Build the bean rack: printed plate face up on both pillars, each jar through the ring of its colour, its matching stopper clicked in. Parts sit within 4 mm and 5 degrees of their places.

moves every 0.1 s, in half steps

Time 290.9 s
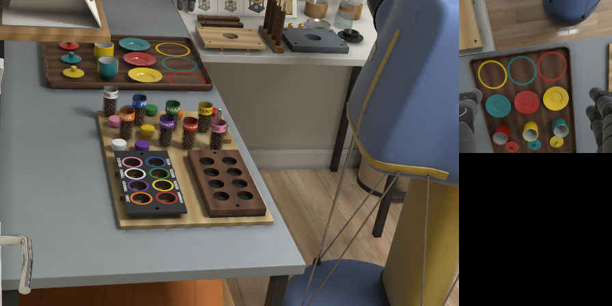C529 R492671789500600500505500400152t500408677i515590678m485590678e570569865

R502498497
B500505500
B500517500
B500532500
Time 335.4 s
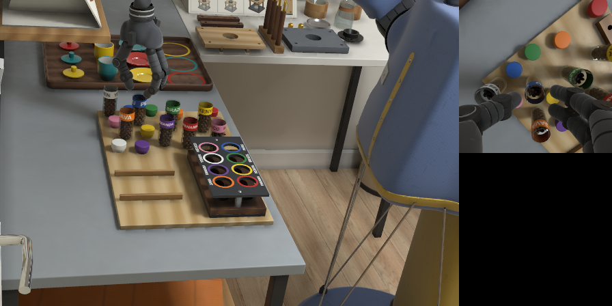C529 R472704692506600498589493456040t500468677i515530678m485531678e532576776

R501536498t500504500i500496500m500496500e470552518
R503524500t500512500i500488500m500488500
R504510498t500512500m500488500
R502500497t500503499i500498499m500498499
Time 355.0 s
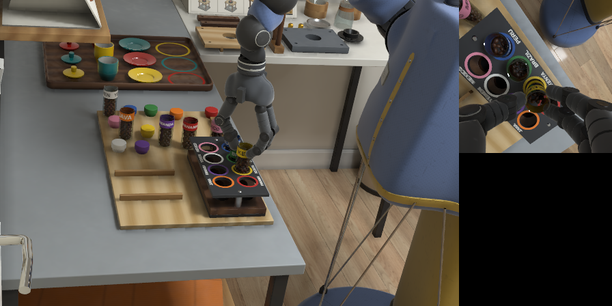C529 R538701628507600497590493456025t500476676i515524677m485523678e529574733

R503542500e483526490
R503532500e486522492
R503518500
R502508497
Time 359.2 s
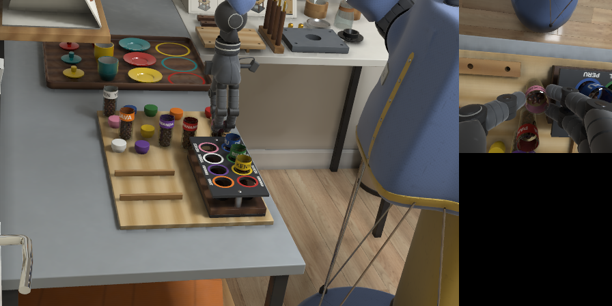C529 R524710673502600493527493404027t500474677i515524679m485524679e527586780

R501500498t500505497i500497498m500496497
Rt500511495i500493496m500492496
Rt500514494i500490496m500489496
Ri500489497m500489497
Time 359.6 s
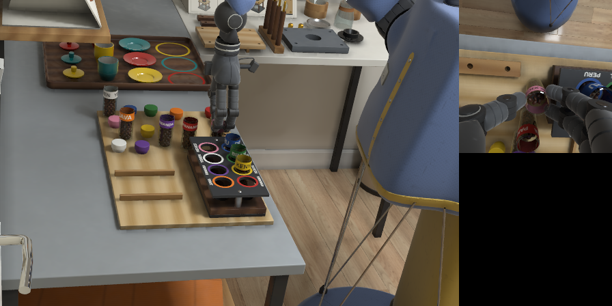C529 R524710673503600493527493404026t500476676i515524677m485524678e526586780

Rt500513496
R504494498
R502482497
R502468497500502500500
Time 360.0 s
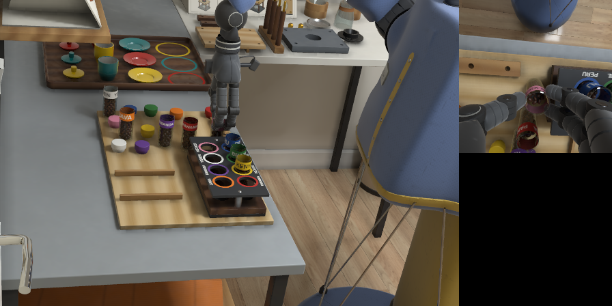C529 R524708672502600493527493404025t500475676i515523678m485523678e527586780

R502448497500514500500
R502432494502526501500
R498422482502536501500e524462497
R497422466500538500500e520462482
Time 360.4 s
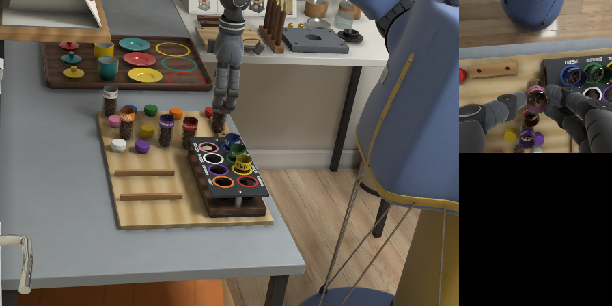C529 R523694670501600493508493401025t500475676i515523678m485523678e531579781

R493438444500540500500e506472457
R489460426500540500500e492486435
R486486419500540500500e483500427
R489500426500536500500e480508432
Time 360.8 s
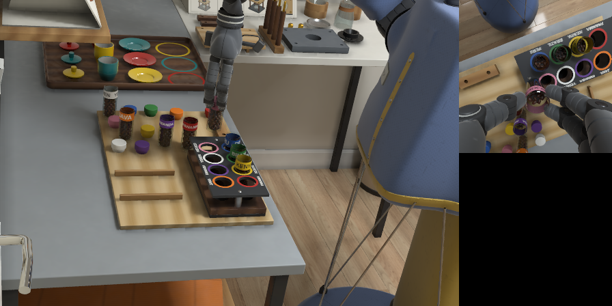C529 R520688656499600493479493403025t500475676i515523678m485523678e531575769

R492508443500530500500e481514444
R496510460499522502500e485514462
R500506480499512502500
hold
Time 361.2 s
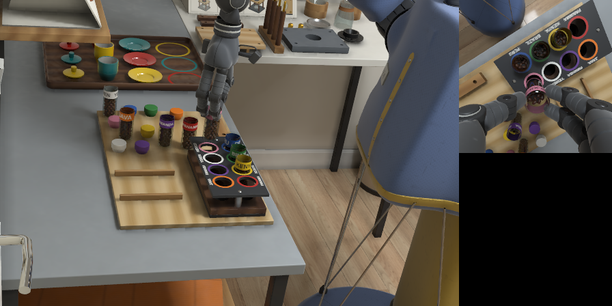C529 R519689649498600494466493406025t500475676i515523678m485523678e528577760

hold
R504510498
R504524498
R504532498
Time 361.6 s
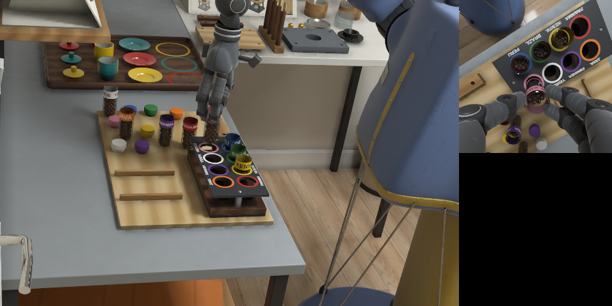C529 R519693649498600494466493406025t500475676i515523678m485523678e527578759

R502532497
R502538497
R502544497e483526493
R504546498e485526494
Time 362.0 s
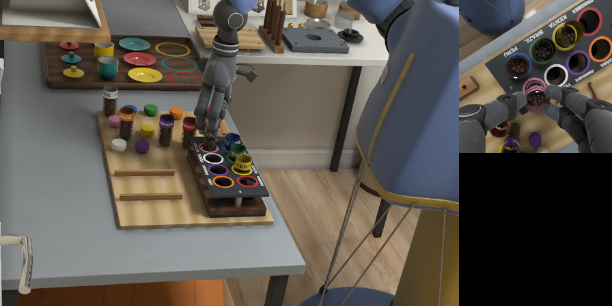C529 R519702648498600494466493406025t500475676i515523678m485523678e524583758

R503540500e485526497
R503530500e487522498
R501518498e490516500
R501508498e494510501
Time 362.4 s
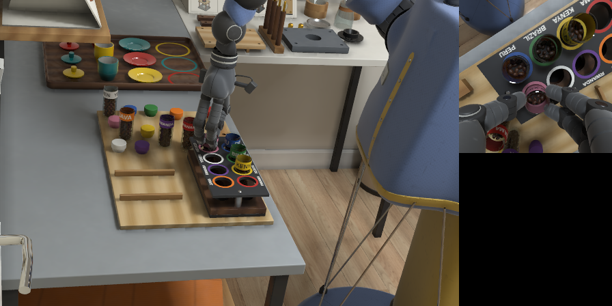C529 R519708648498600494466493406025t500475676i515523678m485523678e521587757

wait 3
Rt500507498i500495499m500495499
Rt500499500i500499500m500499500
R504496498t500498500i500501500m500501500
R504494498t500497500i500503500m500503500
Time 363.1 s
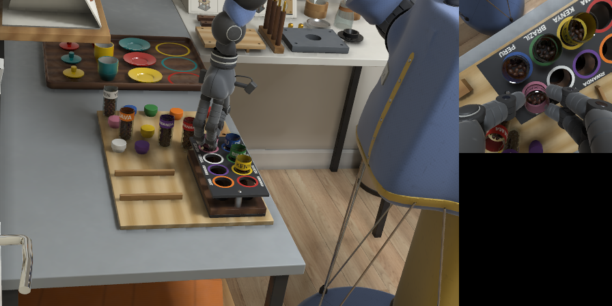C529 R519708648498600493466493406028t500473676i515524678m485524678e521587757

R501484498t500497500i500504500m500504500
R500472500500502500500t500496500i500505500m500505500
R496460509500504500500i500504500
R488456523500508500500
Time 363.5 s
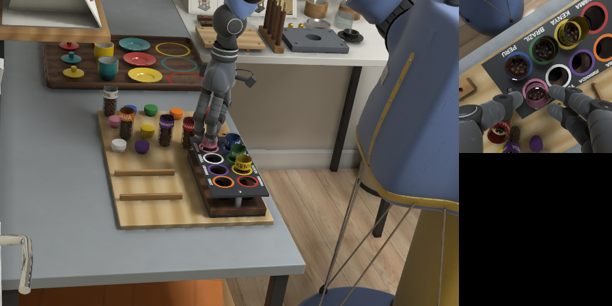C529 R519704649498600493465493407036t500470676i515528678m485529678e523585759

R474464547500510500500t500499500e516486553
R461478568500512500500i500501500m500501500e517492569
R458492573500512500500
R462500567502510501500
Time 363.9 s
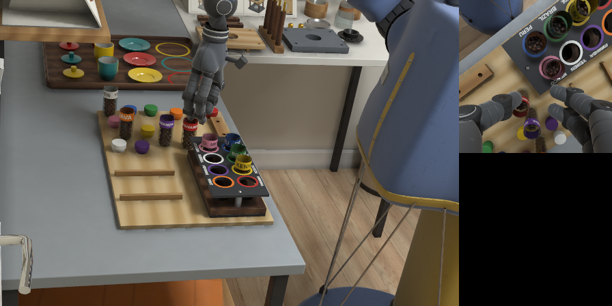C529 R513698660497600493458492410039t500468676i515530678m485530678e526583772

R472506549502508501500
R482510532502506501500
R492508514502504501500
hold
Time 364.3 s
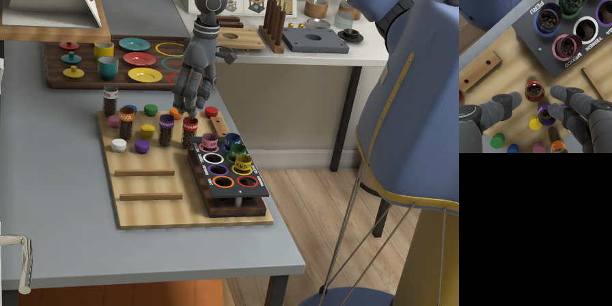C529 R507700670497600493453492412040t500468676i515531678m485531678e527585779

hold
hold
R500518500
R500536500e487522498
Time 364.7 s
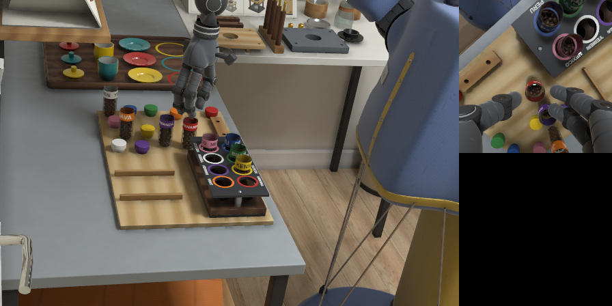C529 R507701670496600494453493412040t500468676i515531678m485531678e526586779

R500544500501500498500e483524496
R501536498t500504500i500496500m500495500e487522498
R502524497t500511500i500488500m500488500
R504512498t500511500i500488500m500488500
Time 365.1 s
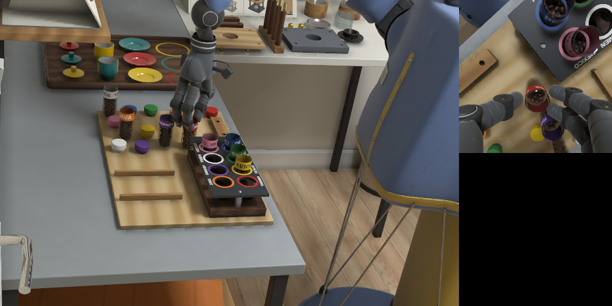C529 R507710670497600494453494412032t500472676i515527678m485526678e524590777

Rt500502499i500497499m500498499
Rt500506497i500496497m500495497
Rt500512495i500492496m500491496
Rt500514495i500491497m500490497
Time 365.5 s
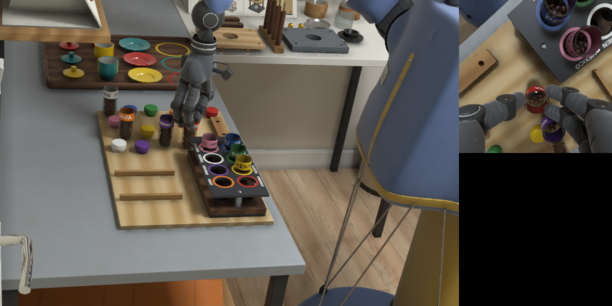C529 R507710670497600494453493412026t500475676i515523677m485524678e523590777

Rm500489497
Ri500490498
R501494498
R501480498t500513496
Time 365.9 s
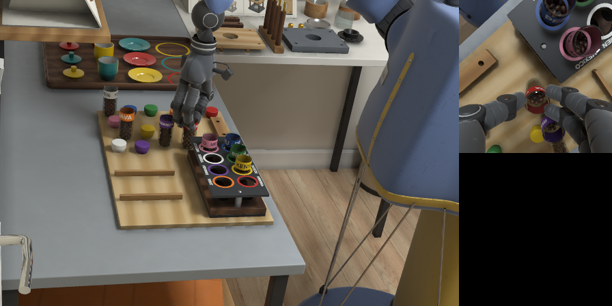C529 R507710670497600494453493412025t500475676i515523678m485524678e523590777

R502460497
R509434491500502500500
R516418482e524456497
R526408464500502500500e526446477
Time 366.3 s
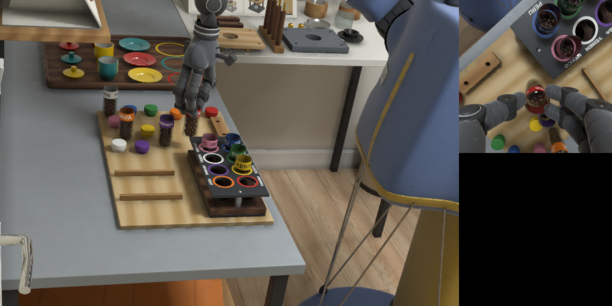C529 R508700669497600494452493412025t500476676i515523678m485524678e527584778

R537412445500502500500e522450459
R547424428500504500500e515458442
R555440416e510466431
R561456408500502500500e505474420
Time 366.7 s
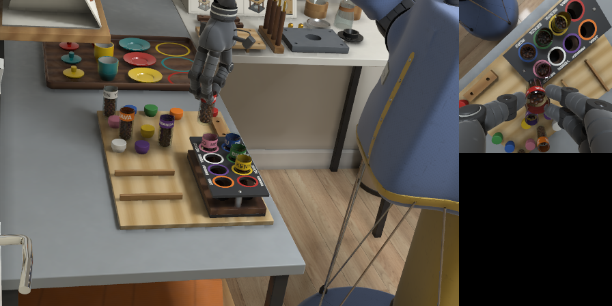C529 R515683657496600494450493413025t500476676i515523678m485524678e531573766

R563470408500502500500e503482416
R565482406e499488411
R564492403500502500500e499496408
R564502403498504499500e497502407
